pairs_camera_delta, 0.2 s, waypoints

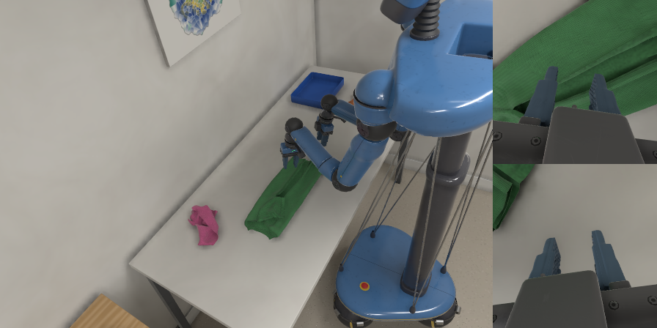R 368 -113 1829, -1 73 69, -23 -67 70, 39. L 203 2 1730, 1 72 69, 98 -14 14, 39. Base. Camera 2086, -16 -72 -68

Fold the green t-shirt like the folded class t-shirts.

R: position x=-2 y=+16 z=-15 rotation rx=-0.3 ry=+5.0 rz=+6.6 | L: position x=+6 y=-12 z=+17 rotation rx=-0.9 ry=-5.8 rz=-6.2 | base forward=+0 left=+0 turn_left=+0.0
